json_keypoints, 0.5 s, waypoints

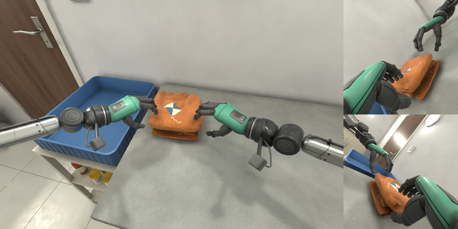R 528 -90 873, 40 49 -78, 50 60 63, 52, tips 15 13 124, 21 80 125, 4 80 125, -13 81 122, -27 83 109. L 559 99 867, 36 -46 -81, -48 65 -59, 53, tips 15 -13 125, 21 -80 126, 4 -81 125, -12 -81 122, -27 -83 109. Base. Head 2 32. Camera 190 3 1238, 72 3 -69, 3 -100 -1
{"right": {"points": [480.4, -148.3, 966.0, 510.2, -111.5, 850.0, 546.0, -68.4, 895.2], "thumb": [15.2, 13.3, 124.5], "index": [20.7, 80.1, 125.4], "middle": [3.7, 80.3, 125.1], "ring": [-12.8, 81.0, 121.5], "little": [-27.5, 82.6, 109.3]}, "left": {"points": [515.7, 154.9, 964.2, 541.8, 123.0, 845.8, 576.8, 75.8, 888.5], "thumb": [15.1, -12.8, 124.7], "index": [20.6, -80.2, 125.7], "middle": [4.3, -80.8, 125.0], "ring": [-12.4, -81.0, 121.9], "little": [-27.2, -82.9, 108.9]}, "base": [0.0, 0.0, 0.000], "head": [0.031, 0.551]}

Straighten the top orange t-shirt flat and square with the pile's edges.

{"right": {"points": [625.0, -126.7, 1062.2, 601.8, -128.7, 939.2, 660.5, -88.5, 948.3], "thumb": [15.2, 12.6, 124.6], "index": [20.8, 80.5, 125.4], "middle": [3.7, 80.2, 125.1], "ring": [-12.7, 81.2, 121.5], "little": [-27.4, 82.7, 109.3]}, "left": {"points": [646.2, 124.2, 1066.3, 625.2, 131.6, 942.8, 678.0, 82.3, 952.4], "thumb": [15.2, -12.9, 124.7], "index": [20.7, -80.3, 125.2], "middle": [3.9, -81.1, 124.9], "ring": [-12.4, -81.4, 121.9], "little": [-27.1, -83.0, 108.8]}, "base": [-0.1, 0.1, 0.000], "head": [0.034, 0.554]}
